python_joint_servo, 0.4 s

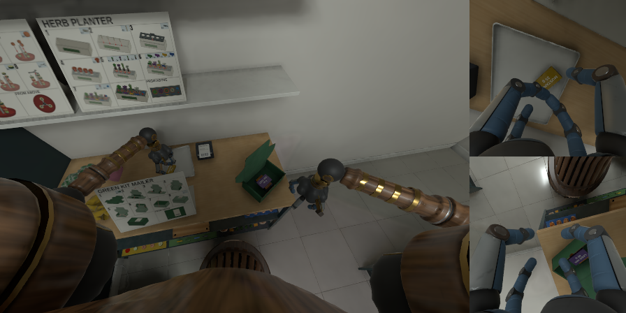R joints 80 73 -119 137 57 -84 18, 407 -300 212, 0 0 -100, 71 71 0, 80, tips 0 -50 179, 50 0 179, 0 50 179, -50 0 179. L joints 74 56 -98 86 57 -80 13, 620 499 82, 0 -1 -100, -100 7 0, 105, tips 0 62 179, 8 0 164, 0 -63 179, -7 0 163. Torso joints 613. Base. Head 5 55. Camera 108 7 966, 57 5 -82, 9 -100 0
right.servo_j([1.401, 1.272, -2.080, 2.395, 0.992, -1.465, 0.317])
right.gripper.move(0.080)
right.move_thumb(0.000, -0.050, 0.179)
right.move_index(0.050, 0.000, 0.179)
right.move_middle(0.000, 0.050, 0.179)
right.move_ring(-0.050, 0.000, 0.179)
left.servo_j([1.293, 0.983, -1.719, 1.493, 0.992, -1.401, 0.224])
left.gripper.move(0.105)
left.move_thumb(0.000, 0.062, 0.179)
left.move_index(0.008, 0.000, 0.164)
left.move_middle(0.000, -0.063, 0.179)
left.move_ring(-0.007, 0.000, 0.163)
torso.move(0.613)
base.move(0.000, 0.000, 0.000)
head.move(0.086, 0.959)

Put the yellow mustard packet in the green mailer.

right.gripper.move(0.079)
right.move_thumb(0.000, -0.050, 0.178)
left.servo_j([1.276, 0.954, -1.725, 1.434, 0.971, -1.363, 0.200])
left.move_index(0.003, 0.000, 0.160)
left.move_middle(0.000, -0.063, 0.180)
left.move_ring(-0.002, 0.000, 0.160)
